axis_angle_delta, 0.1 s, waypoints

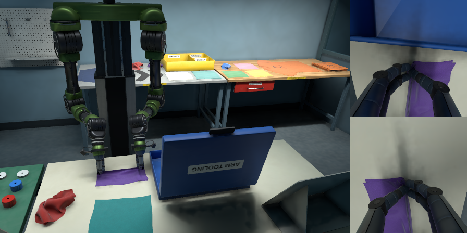R 424 -100 21, 0 0 -100, -100 -1 0, 0, tips 0 -8 145, 12 2 147, -12 3 146. L 420 100 21, 0 0 -100, 100 1 0, 0, tips 0 8 145, 12 -5 146, -12 -2 147. Base. Camera 1541 12 864, -87 21 -44, 22 98 3

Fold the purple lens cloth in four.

right position: -0.1 -0.1 0.0; rotation: 0.53 -0.24 -0.81 0.2; gripper: 0.1; thumb: 0.0 -0.5 -0.1; index: 0.0 1.0 -0.1; middle: 0.0 1.0 -0.1
left position: 0.1 0.1 0.0; rotation: 0.92 -0.16 0.37 0.2; gripper: 0.0; thumb: 0.0 0.5 -0.1; index: 0.0 -0.8 -0.1; middle: 0.0 -1.0 -0.1
base: 0.0 0.0 0.0
